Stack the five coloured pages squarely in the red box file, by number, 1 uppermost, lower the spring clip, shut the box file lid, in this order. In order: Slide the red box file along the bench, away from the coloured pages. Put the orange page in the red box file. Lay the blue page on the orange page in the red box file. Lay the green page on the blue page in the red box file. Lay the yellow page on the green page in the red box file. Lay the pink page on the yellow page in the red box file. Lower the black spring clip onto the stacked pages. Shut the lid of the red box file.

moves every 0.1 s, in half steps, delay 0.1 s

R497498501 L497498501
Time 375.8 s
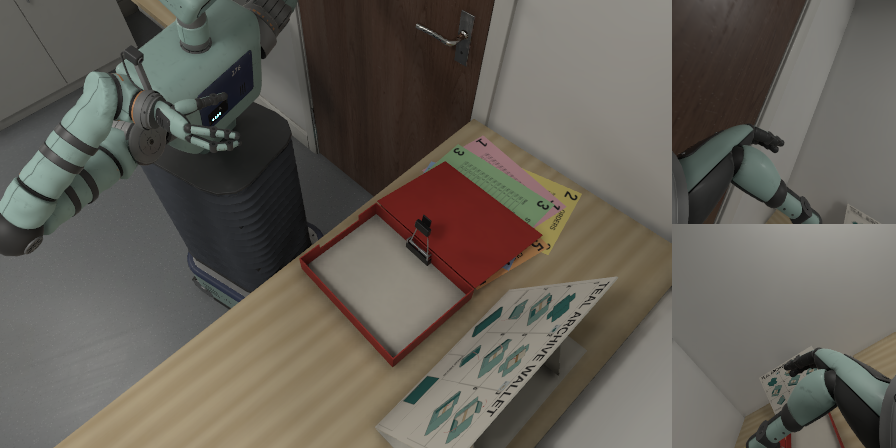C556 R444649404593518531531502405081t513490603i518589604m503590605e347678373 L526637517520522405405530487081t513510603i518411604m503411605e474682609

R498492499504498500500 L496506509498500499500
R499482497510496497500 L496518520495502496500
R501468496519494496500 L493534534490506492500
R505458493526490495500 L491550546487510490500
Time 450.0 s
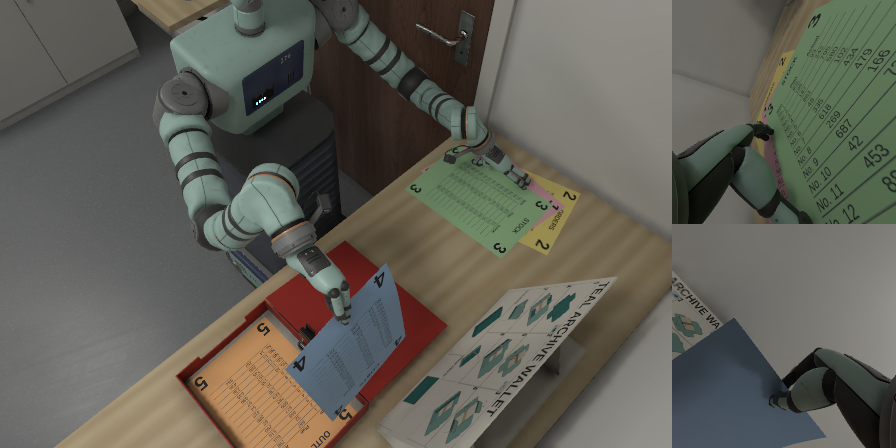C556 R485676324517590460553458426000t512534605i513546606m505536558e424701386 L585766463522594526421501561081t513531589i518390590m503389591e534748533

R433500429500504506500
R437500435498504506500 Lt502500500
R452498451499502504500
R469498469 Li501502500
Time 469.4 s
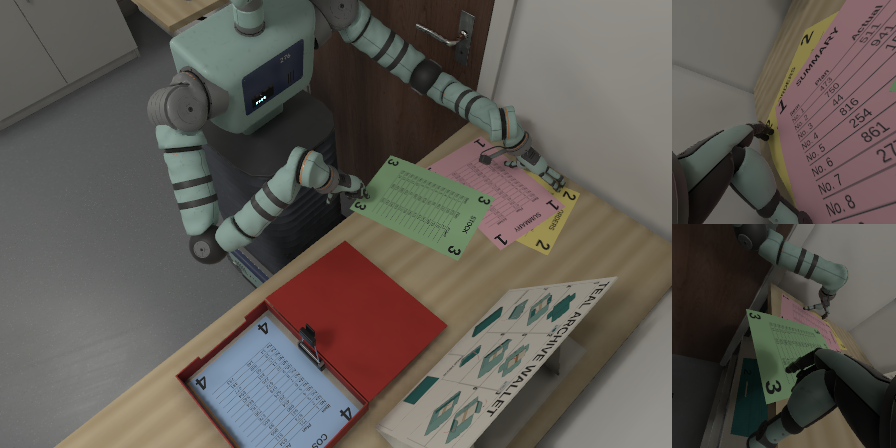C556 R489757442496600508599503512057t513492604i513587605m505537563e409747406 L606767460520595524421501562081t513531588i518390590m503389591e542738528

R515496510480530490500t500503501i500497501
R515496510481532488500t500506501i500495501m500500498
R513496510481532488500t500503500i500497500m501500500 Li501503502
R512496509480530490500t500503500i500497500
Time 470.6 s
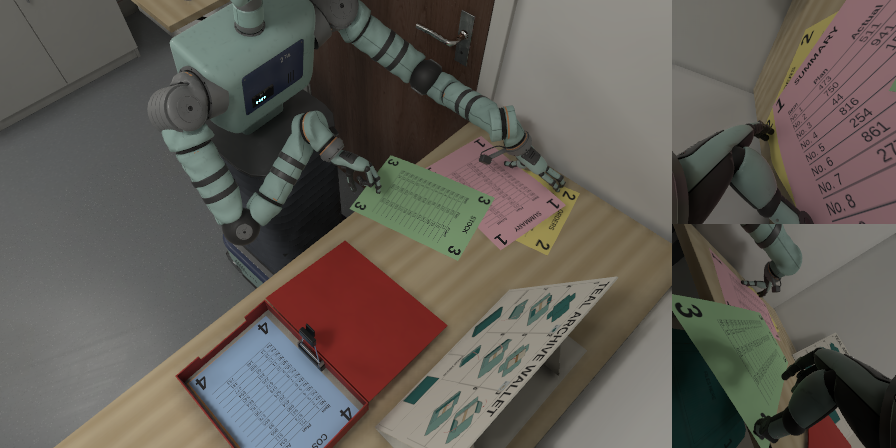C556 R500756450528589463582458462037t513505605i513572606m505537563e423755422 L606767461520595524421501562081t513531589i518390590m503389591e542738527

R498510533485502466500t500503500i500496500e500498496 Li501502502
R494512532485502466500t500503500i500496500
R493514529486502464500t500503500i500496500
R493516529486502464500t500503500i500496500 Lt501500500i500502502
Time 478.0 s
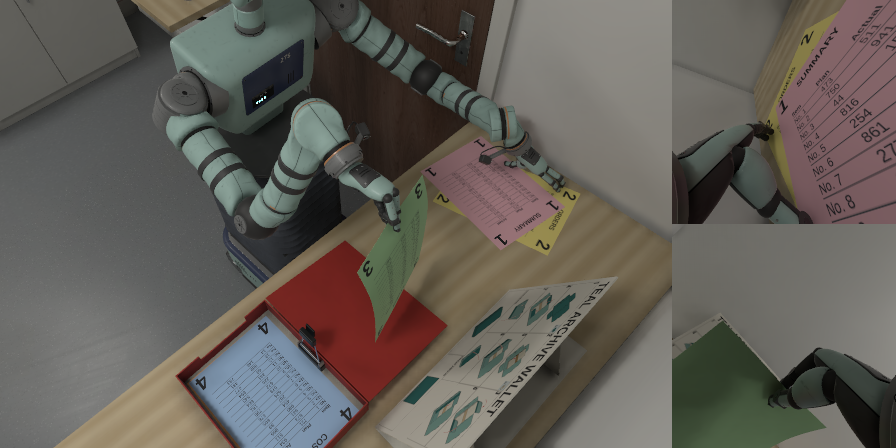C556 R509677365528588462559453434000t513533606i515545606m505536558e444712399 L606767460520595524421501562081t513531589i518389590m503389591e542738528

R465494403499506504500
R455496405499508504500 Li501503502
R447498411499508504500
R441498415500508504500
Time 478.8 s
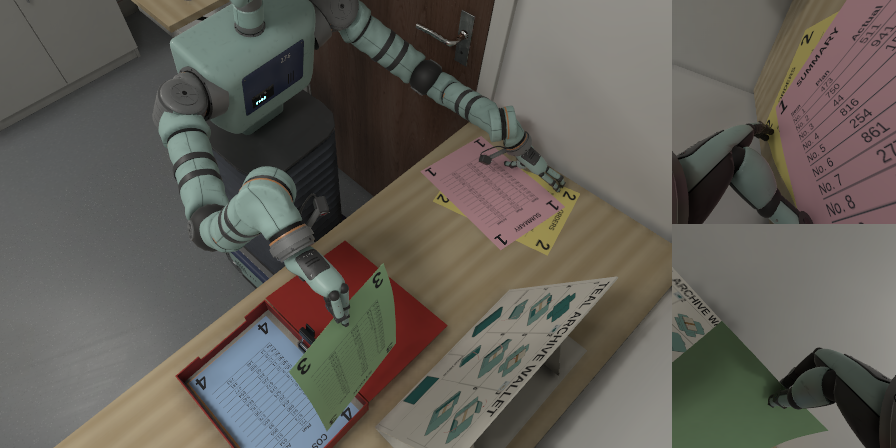C556 R485676323518590461554458427000t513533606i515545606m505536558e424701386 L606767460520595524421501562081t513531589i518390590m503389591e542738528

R431498428500506504500
R436498432500506504500
R448498446501506503500
R463498462499504502500
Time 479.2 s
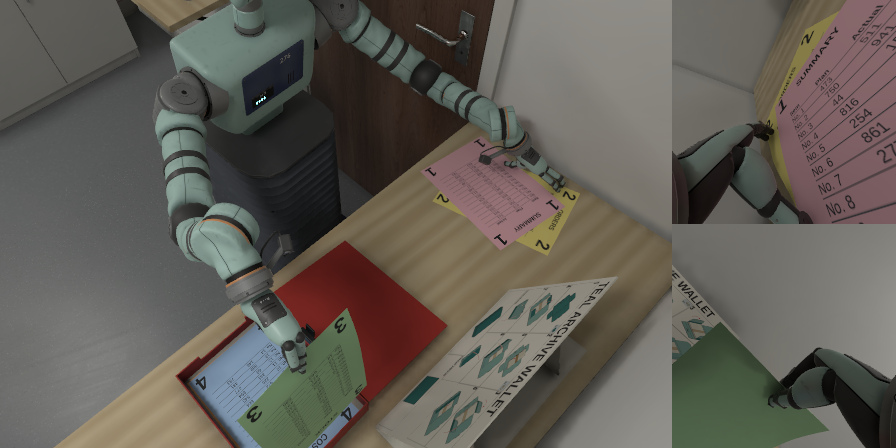C556 R471677308514591462552460424000t513533606i515545606m505536558e418695384 L606767460520595524421501562081t513531589i518390590m503389591e542738528

R478496481
hold
R499496502
hold
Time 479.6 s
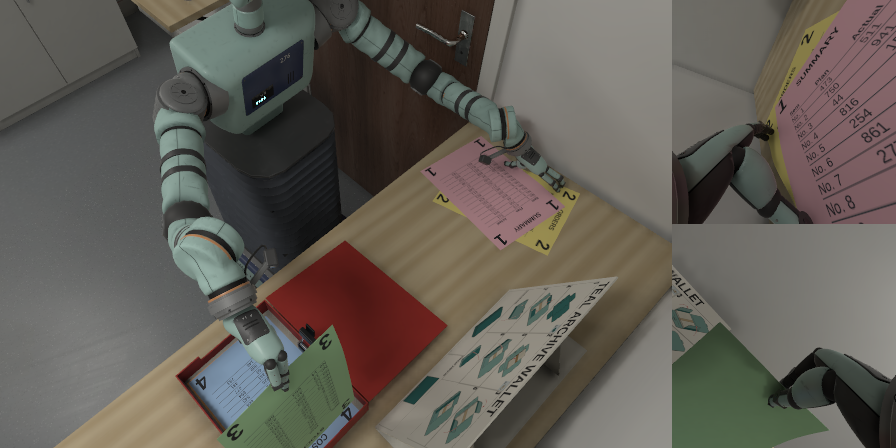C556 R468677305513591461552460424000t513533606i515545606m505536558e417693384 L606767460520595524421501562081t513531589i518390590m503389591e542738528

hold
Li501503502
hold
R500496506
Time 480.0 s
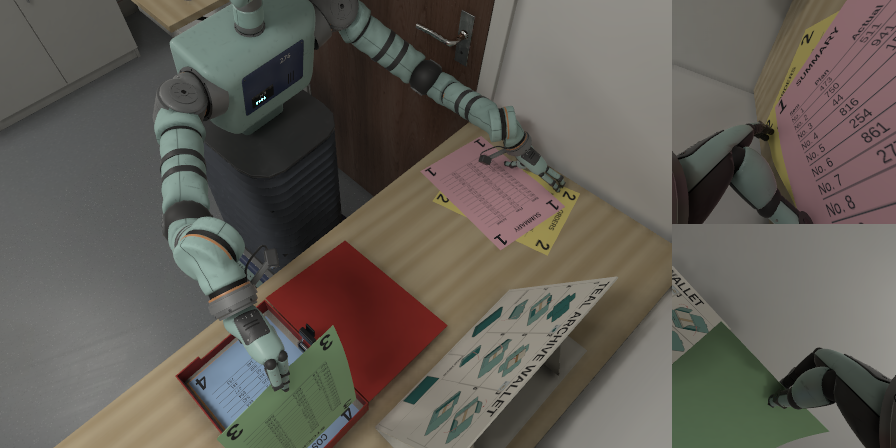C556 R468677305513591461552460424000t513533606i515545606m505536558e417693384 L606767460520595524421501562081t513531589i518390590m503389591e542738528

hold
R500498504
hold
hold
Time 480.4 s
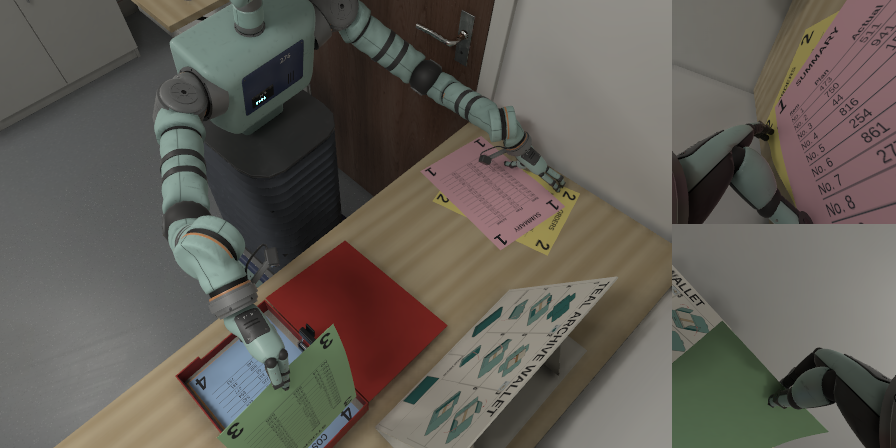C556 R468677305513591461552460424000t513533606i515545606m505536558e417694384 L606767460520595524421501562081t513531589i518390590m503389591e542738528

hold
hold
hold
hold
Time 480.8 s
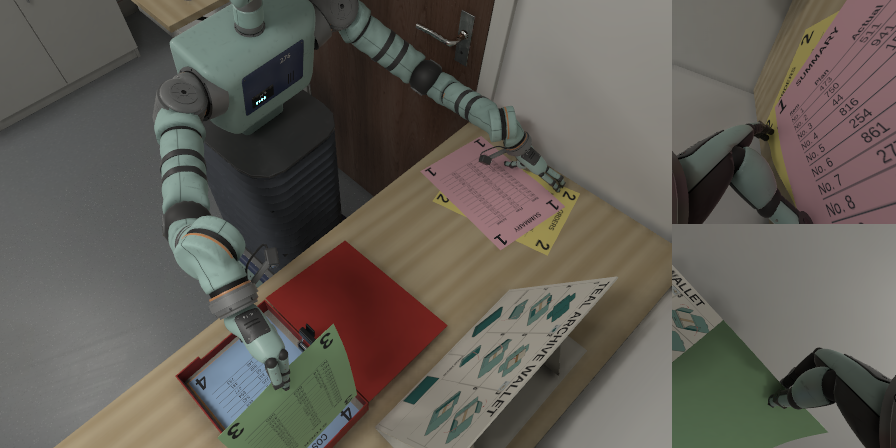C556 R468677305513591461552460424000t513533606i515545606m505536558e417694384 L606767460520595524421501562081t513531589i518390590m503389591e542738528

Lt502500500i501502502
hold
hold
hold
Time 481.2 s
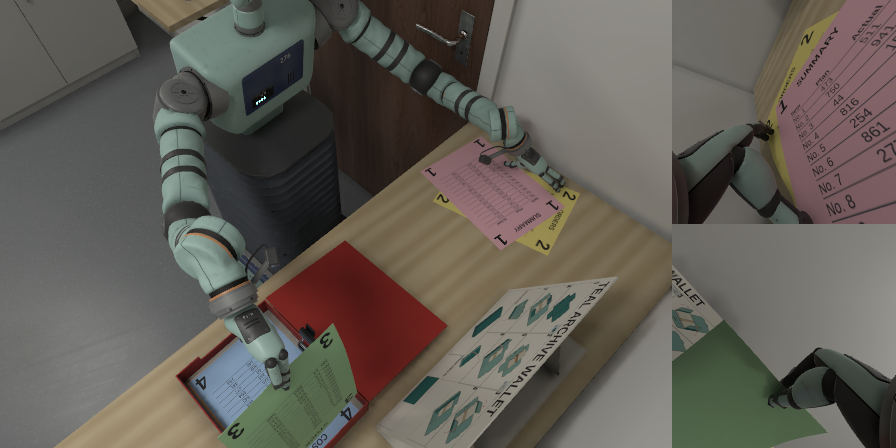C556 R468677305513591461552460424000t513533606i515545606m505536558e417694384 L605767460520595524421501562081t513531589i518390590m503389591e542738528

hold
hold
hold
hold
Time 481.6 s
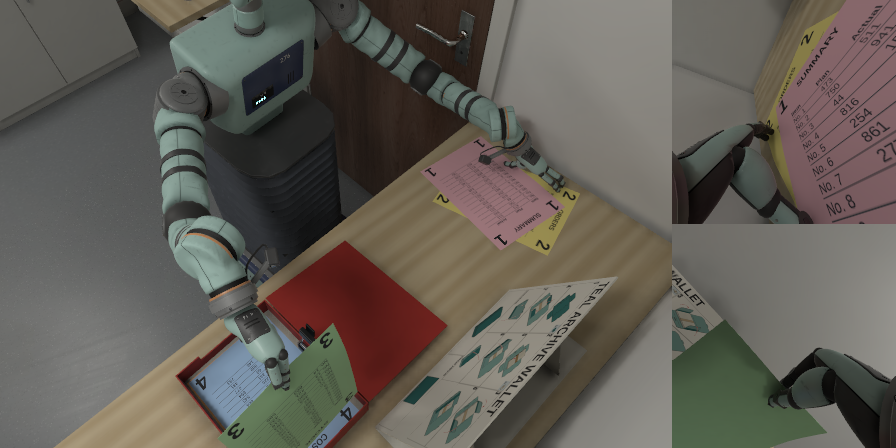C556 R468677305513591461552460424000t513533606i515545606m505536558e417694384 L606767460520595524421501562081t513531589i518390590m503389591e542738528

Li501503501
hold
hold
Lt501499500
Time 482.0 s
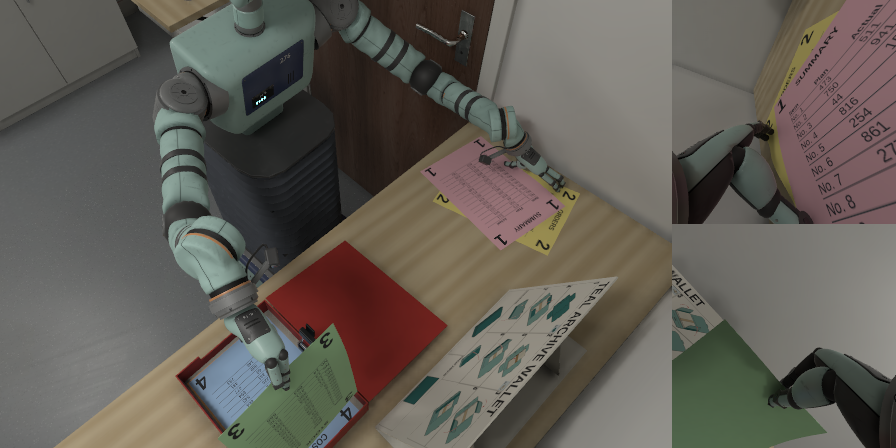C556 R468677305513591461552460424000t513533606i515545606m505536558e417694384 L606767460520595524421501562081t513531589i518390589m503389591e542738528

Li501502502
hold
hold
Lt502499501
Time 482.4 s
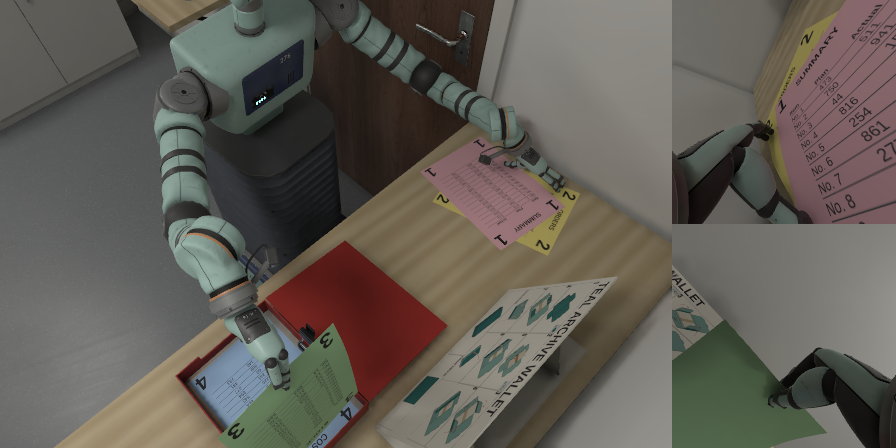C556 R468677305513591461552460424000t513533606i515545606m505536558e417694384 L605767460520595524421501562081t513531588i518390589m503389591e542738528

R499502504499504502500
R497516503497510503500 Lt503500501i501502502
R496536505497510503500
R496554505
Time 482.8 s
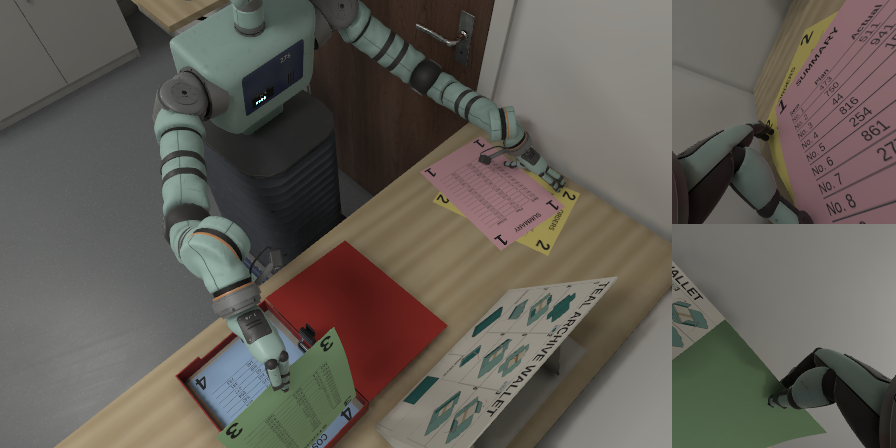C556 R468680305510591459549460423000t513533606i515545606m505536558e416696384 L606767460520595524421501562081t514531588i518390590m503389591e542738528

R491566512
R477570525497500497500
R461566540495500496500
R446556556494500493500
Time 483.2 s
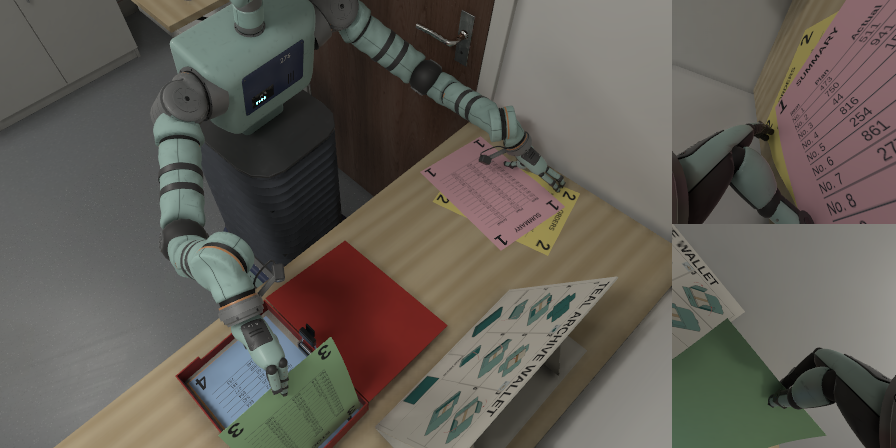C556 R463696310511589456547457423000t513533606i515545606m505536558e406714386 L606767460520595524421501562081t514531589i518390590m503389591e542738528

R437548568492500493500
R434544571492500493500
R435548567494500493500
R439554564496500494500
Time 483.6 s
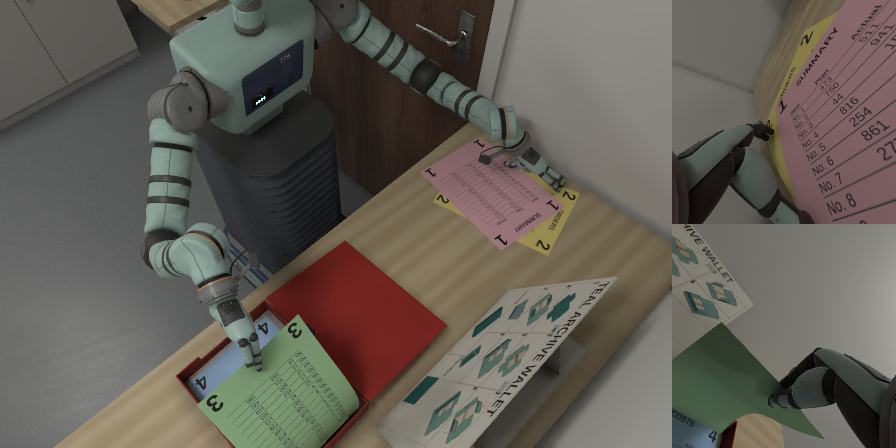C556 R449707325516585451544449426000t513533606i515545606m505536558e388732394 L605767460520595524421501562081t514531589i518390590m503389591e542738528

R442562561496500494500
R446570556496500494500
R450574551494500493500 Li501503502
R456578547493500495500
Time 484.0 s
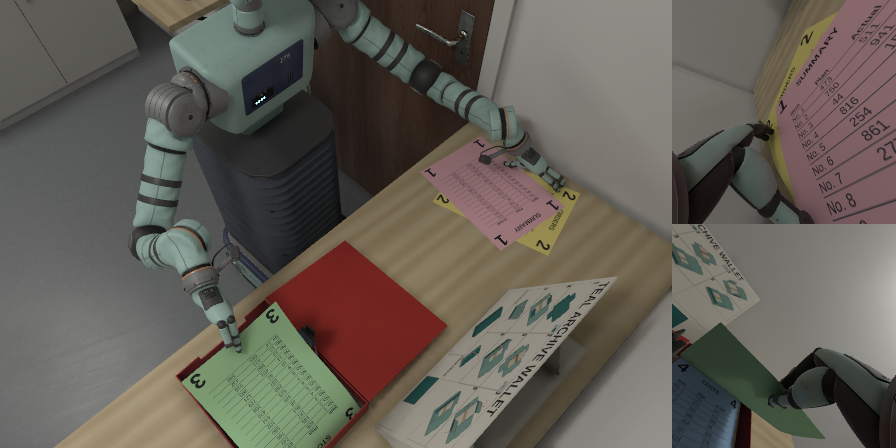C556 R438721335520583448542444428000t513533606i515545606m505536558e376743406 L605767460520595524421501562081t514531589i518390590m503389591e542738528

R463582541493500495500
R468582533494500493500
R475578527494500493500
R484570519495500496500
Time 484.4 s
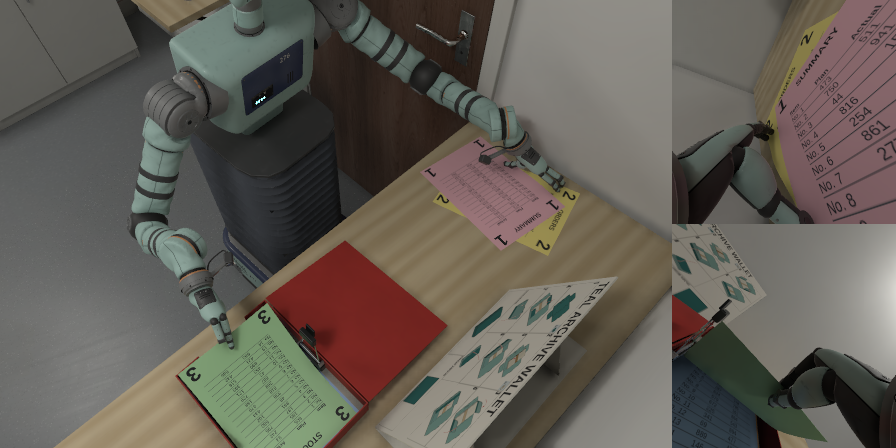C556 R430741344525578443539438432000t513533606i515545606m505536558e364756431 L605767460520595524421501562081t514531589i518390590m503389591e542738528

R489558513497500497500
R493548508497500497500
R496532505
R499512504
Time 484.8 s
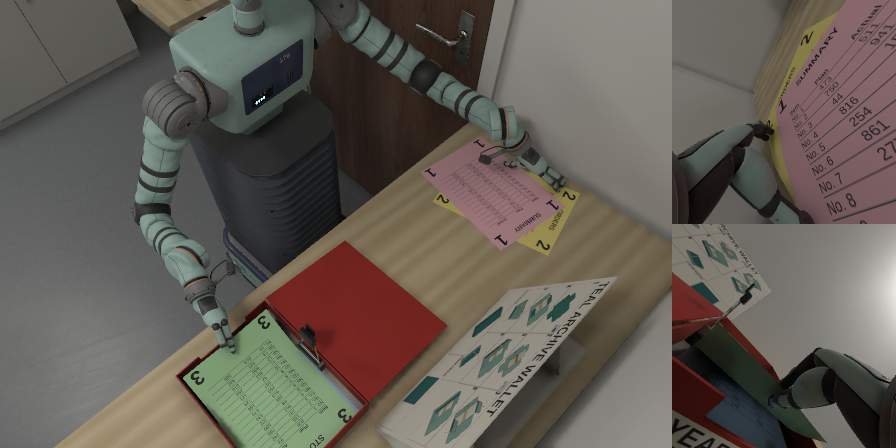C556 R428751346526576441537436433000t513533606i515545606m505536558e364759439 L605767460520595524421501562081t514531589i518390590m503389591e542738527

hold
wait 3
R500496500
R501496498
hold
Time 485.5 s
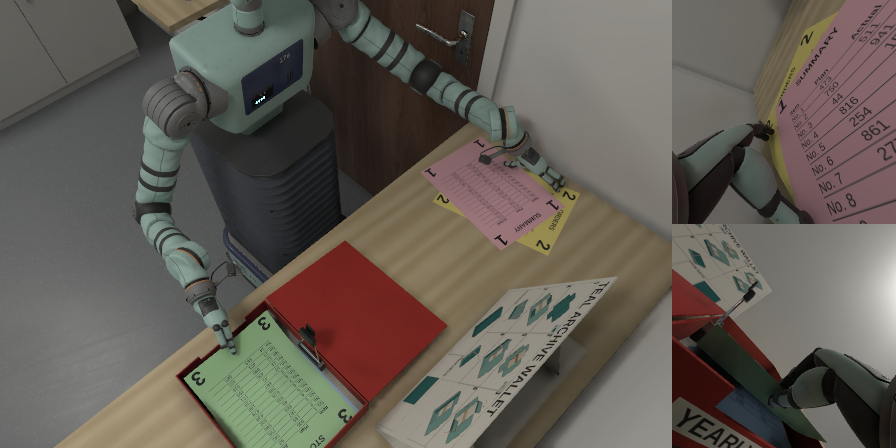C556 R428752346526577441537436433000t513533606i515545606m505536558e364759440 L605767460520595524421501562081t514531589i518390590m503389591e542738527

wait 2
Rt500510497i500492497 Lt503500500
Rt500503499i499498499m500500502
Rt500496499i498507501m500500504
Rt501493498i499510500m500500504
Rt501492498i499512500 Li500502502
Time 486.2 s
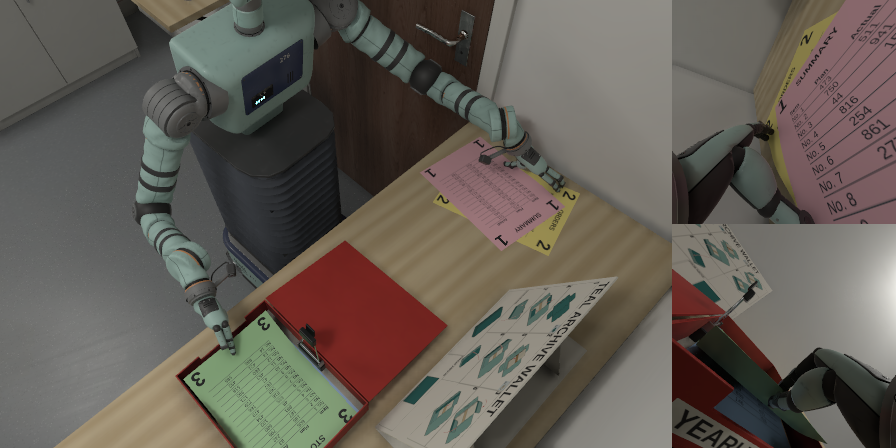C556 R428752345526577441537436433000t513531605i513549607m505536561e364759440 L606767460520595524421501562081t514531589i518390590m503389591e542738527

Rt500495499i499506499
Ri500501499m500500501
hold
R496494505t500499501
R489488513t500499500
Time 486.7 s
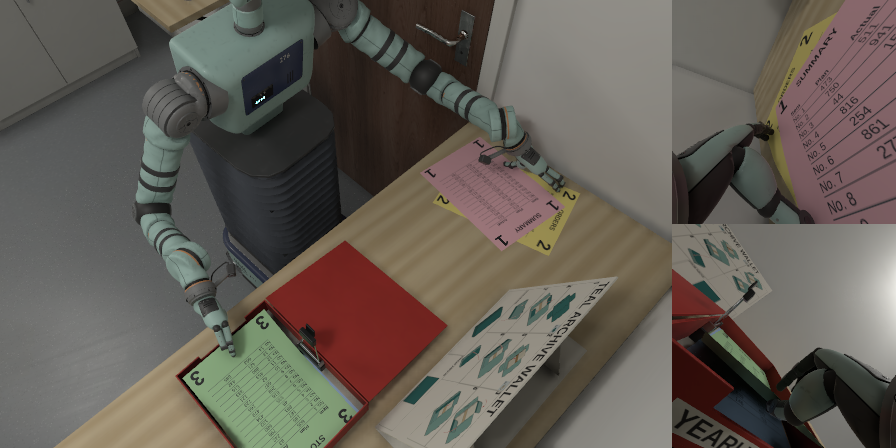C556 R428752346526577441537436433007t513525604i513553605m505536563e363759440 L605767460520595524421501562081t515531589i517390590m503389591e542738528

R481480521t500498500i500502500 Lt502499500
R480474524 Li501502501
R481466522t500497500i500504500
R482456519
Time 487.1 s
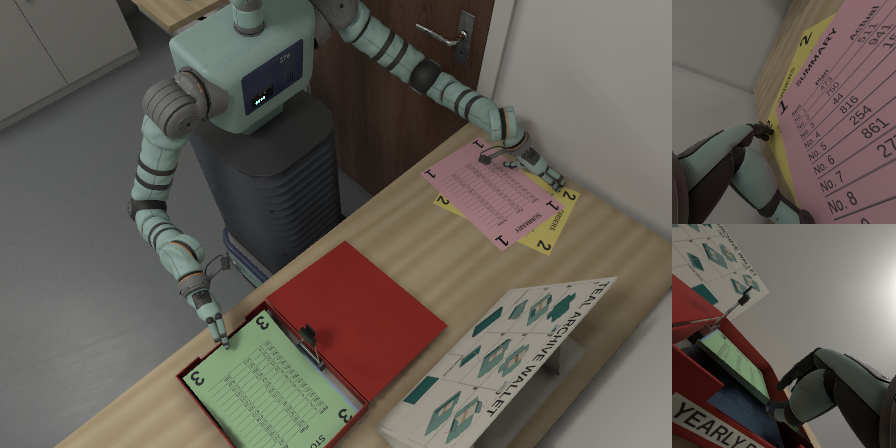C556 R424748350526577441537436433009t513524604i513555605m505536563e359757443 L605767460520595524421501562081t515531588i517390590m503389591e542738528

R488454515t500497500i499503500
R489460511
R493472508i500501500 Li501503502
Ri500501500
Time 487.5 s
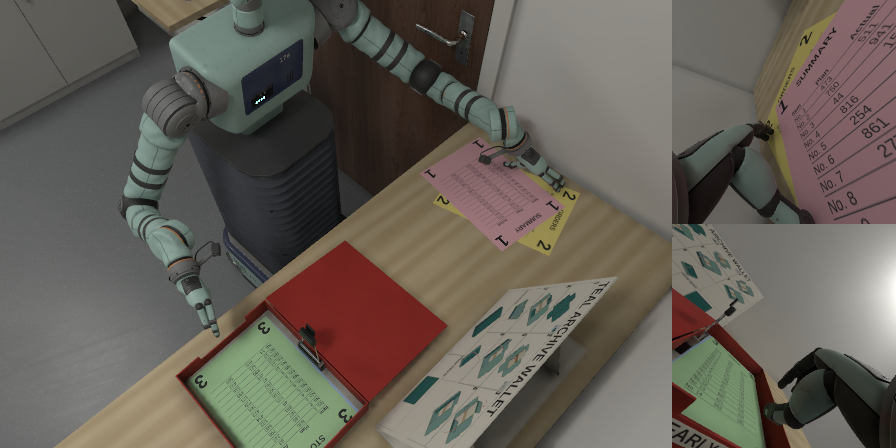C556 R421740352526577441537436433014t512521604i512558605m505536563e356755441 L605767460520595524421501562081t515531588i518390589m503389591e542738527

R501494503
hold
hold
Rt500498500i500502500
Rt500488502i500515500m499503509
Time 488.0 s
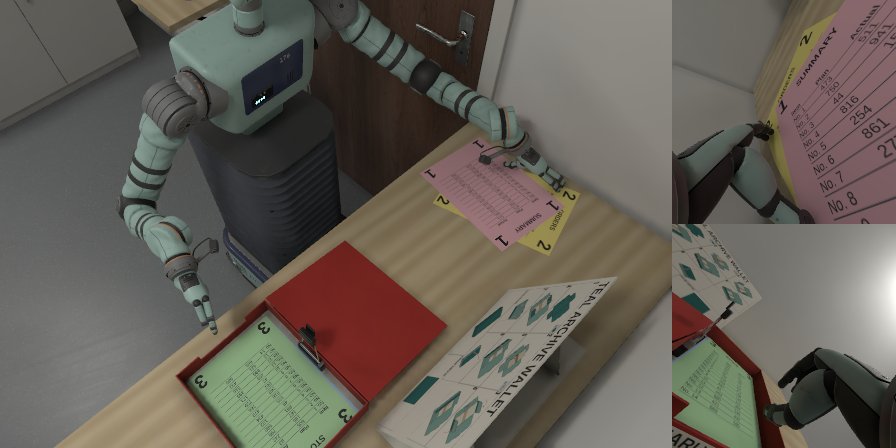C556 R421739353526577441537436433015t512520604i513559605m505536563e355754441 L605767460520595524421501562081t515531588i518390589m503389591e542738527

Rt499471499i500528497m498519527 Li502502502
Rt500458489i501543487m498552532
Rt499463485i503535485m499563519 Lt502499501
Rt500476486i503521488m500555500
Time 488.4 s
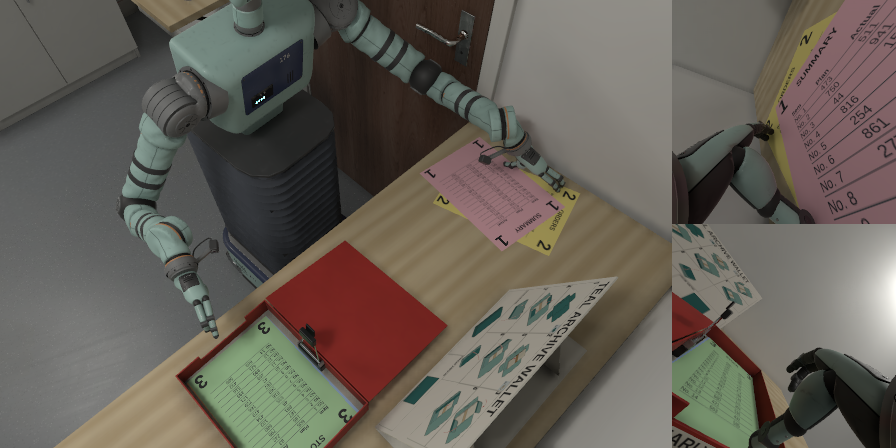C556 R421739353526577441537436433081t512480598i514601596m503581598e355754441 L605767460520595524421501562081t515531588i518390590m503389591e542738528

Rt501489492i504509494 Li501503502
Rt501496496
Rt501498498
R507496505500498500500 L499496502
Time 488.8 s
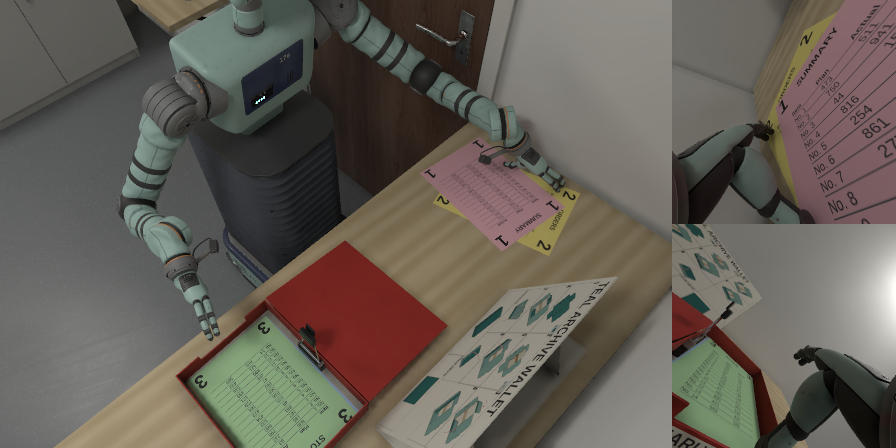C556 R421739353526577441537436433081t513469590i518610590m503610591e355754441 L606767460520595524421501562081t515532588i518390590m503389591e542738527

R526496510502490501500 L495484502
R548494519506482502500 L490474503498498499500
R569492527509476504500 L486474503496494500500t497500500i500499499
R584492533511470504500 L477478504495492502500i499498498
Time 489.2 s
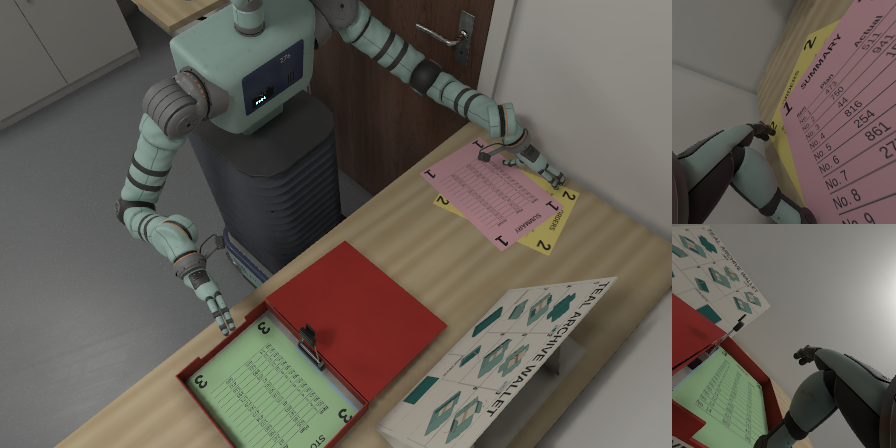C556 R429738355530579446544438435081t513469589i518610590m503610591e356753437 L604763460520595523421502561081t517531589i519392591m503389591e542738528

R591492536510466506500 L471482504492488503500t497501500
R595492537510466506500 L464486505490484505500
R595494537511466504500 L458490507487482506500
R595494537513464505500 L457492507487480506500
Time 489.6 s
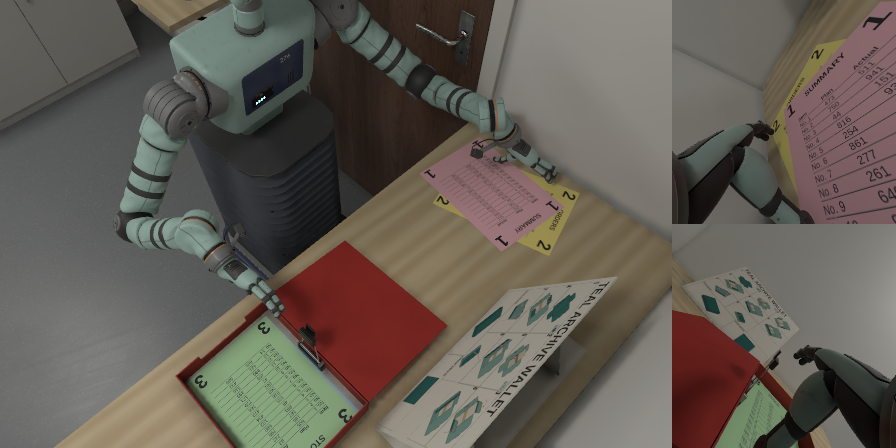C556 R453738364539584463564447445081t513469589i518610590m503610591e362748421 L596760461514597517414504551081t513531589i518390590m503389591e538743528

R595494541513464505500e551478434 L456492509489480506500e477524498
R593494543513464505500e557482443 L456494509489480506500
R591496546513464505500 L456494509487480506500
R588500549513464505500 L457494511487482506500
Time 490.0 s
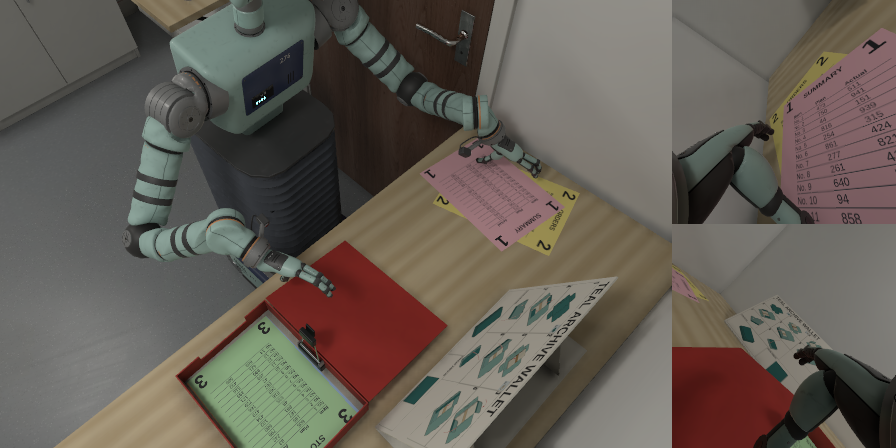C556 R474738374542589483579455460081t513469589i518610590m503610591e374744407 L586759462508599509407504536081t513531589i518390589m503389591e531749527

R587504553514464503500 L462494515488482504500
R583506556511464504500e572492470 L463494518490480505500
R582508560508466507500e577496478 L464494520489482506500
R580508565500470511500e582494483 L466494521487482506500
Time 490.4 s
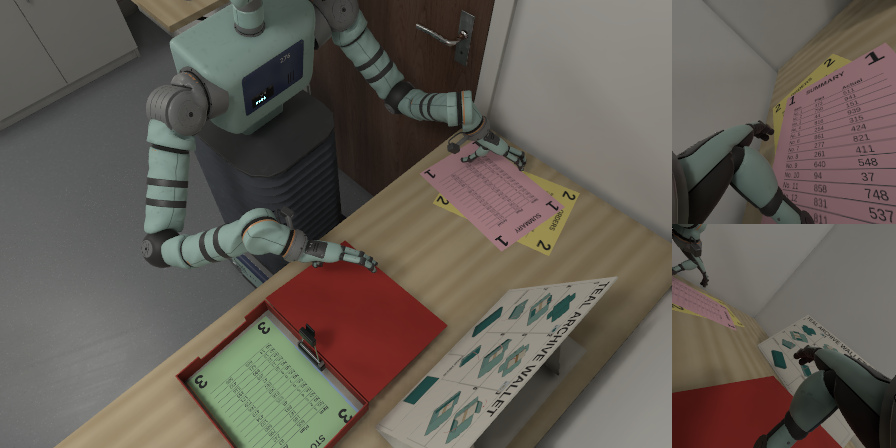C556 R492740387539592501590462478081t513469589i518610590m503610591e389741401 L578759465504600500403504523081t513531589i518390589m503389591e523755526

R578510571485478516500e588494489 L468496526485484505500
R575514577476484518500e594496496 L470496533485488505500
R572516580473488520500e597496504 L472496545486492503500
R569520583472488521500e598494512 L476496551484496502500
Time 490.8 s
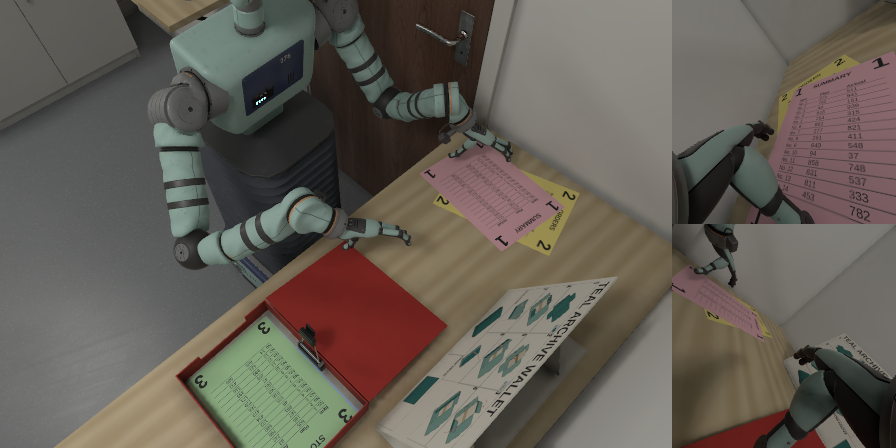C556 R507743400528596493596471494081t513469589i518610590m503610591e404740399 L572758471501599490401502513081t513531589i518390589m503389591e517759528

R564522585472488521500 L480496546487498501500
R558522587473488520500 L485498539489498502500
R556526588473486520500 L492498531493498502500
R551528589473486520500 L496496522496500500500
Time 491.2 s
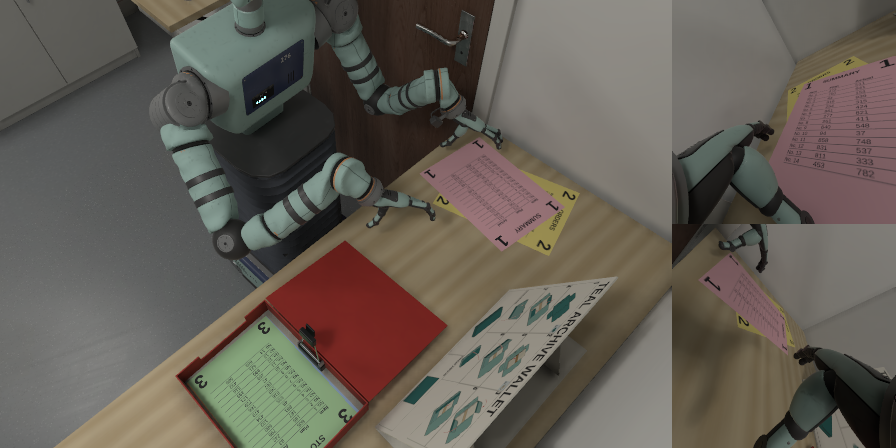C556 R522750421512595472599490510081t513469589i518610590m503610591e430738406 L568758481501598480401503511081t513531589i518390589m503389591e510764537

R546526585476488518500
R538522573479490515500
R526516553485494511500 L497498501
R515508534492496505500
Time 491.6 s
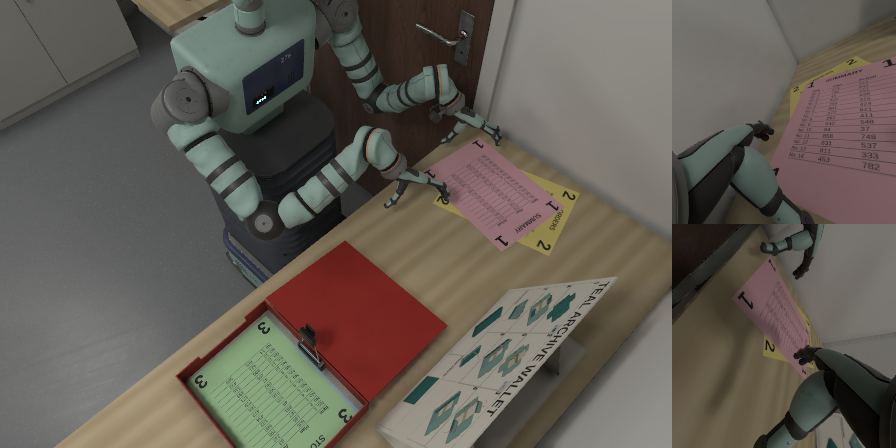C556 R530756436503590457598505517081t513469589i518610590m503610591e445736416 L568758482500598479401503511081t513531589i518390589m503389591e509764539

R503502514
L496496499
R496498499500500500500
hold
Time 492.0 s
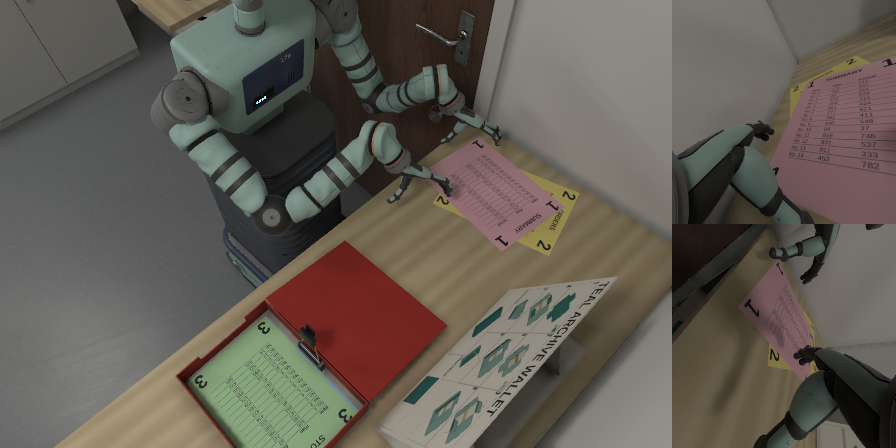C556 R531756438503590456598506518081t513469589i518610590m503610591e446736417 L568758482500598479401503511081t513531589i518390589m503389591e509764539

hold
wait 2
R496496499
hold
R496498500
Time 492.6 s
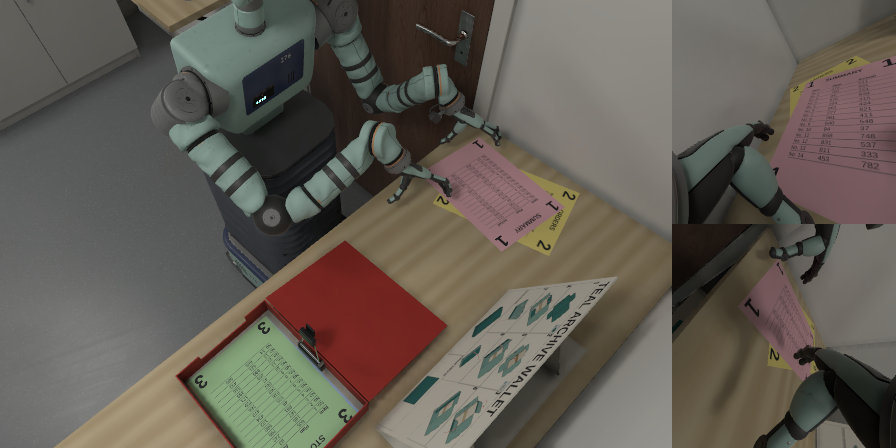C556 R531756438503590456598506518081t513469589i518610590m503610591e446736417 L568758482500598479401503511081t513531589i518390589m503389591e509764539

hold
hold
R498508499 L498512499
R498518499 L498526499
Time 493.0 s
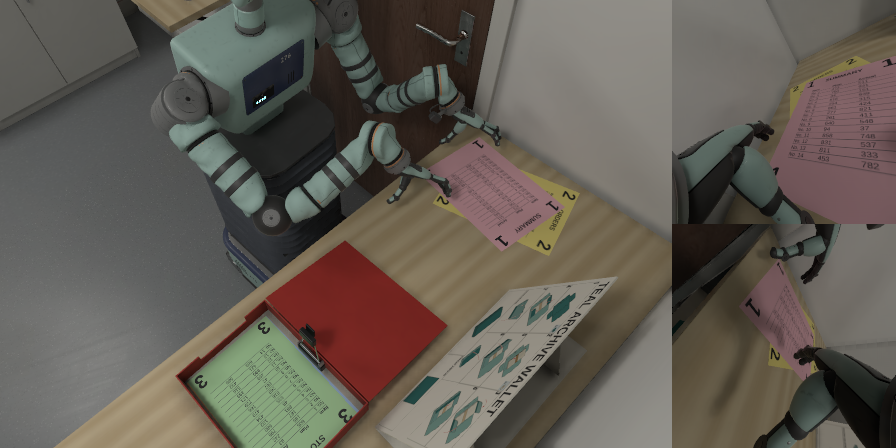C556 R531758437503590456598506518081t513469589i518610590m503610591e446736417 L568759482500598479401503511081t513531589i518390589m503389591e509764540

R497520501 L497528501
R496520500 L497526501
R496520500 L498522499e502500522
R497518501 L498516499
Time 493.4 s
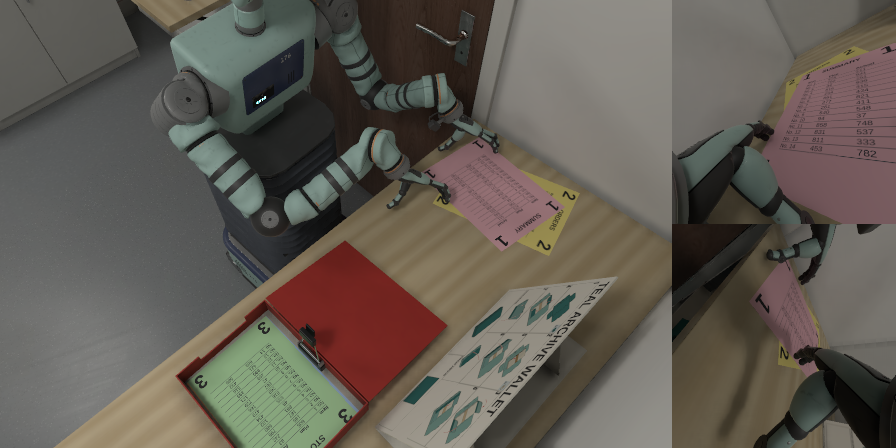C556 R531762437503590456598506518081t513469589i518610590m503610591e445737417 L568765482500598479401503511081t513531589i518390589m503389591e508765544

R498514499 L497508501
R496510500 Lt499500500
R484504498 Lt498499500
R469500497 Lm499502501
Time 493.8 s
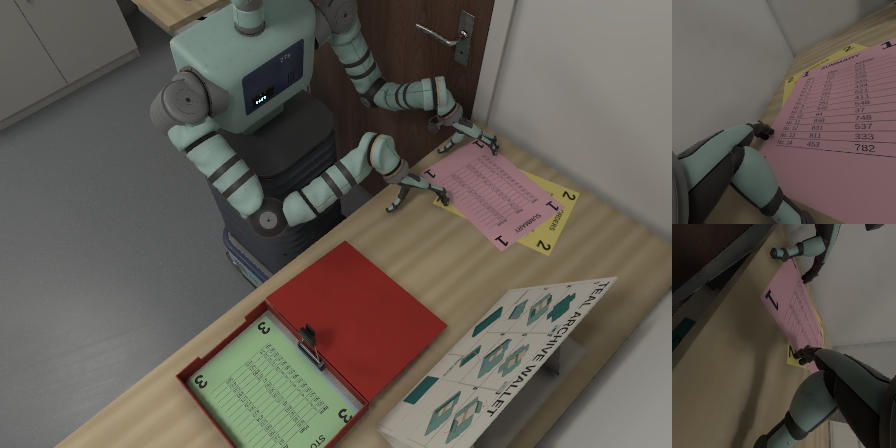C556 R529766437503590456598505518081t513469589i517610590m503610591e443739417 L568767482501598479401503511081t513532589i518390589m504388590e508765546

R459498495
R453498494
R453498494 Lm499502502
R453498494 Lm499503502
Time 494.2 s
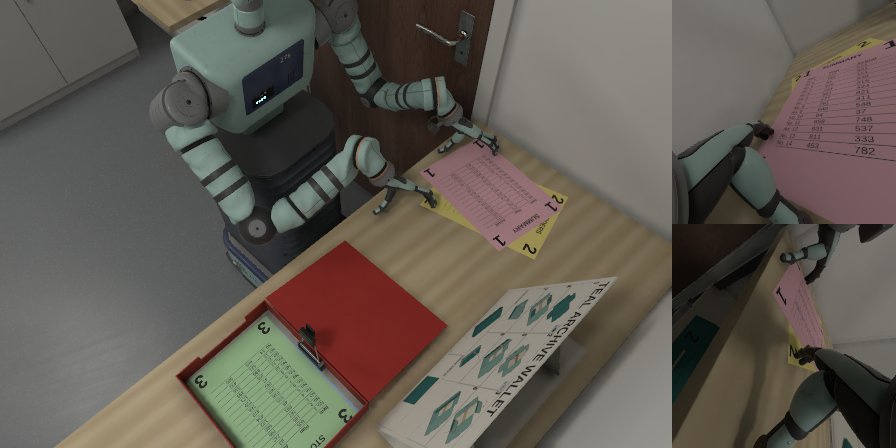C556 R520766436504590456598505518081t513469589i517611589m503610591e435743414 L568767482501598479401503511081t513531588i518390589m504388590e508765546

R451498494
R450498496 Lm498503502
R452498496i501499501 Lm498503503
R453498494 Lt499499501m498504503
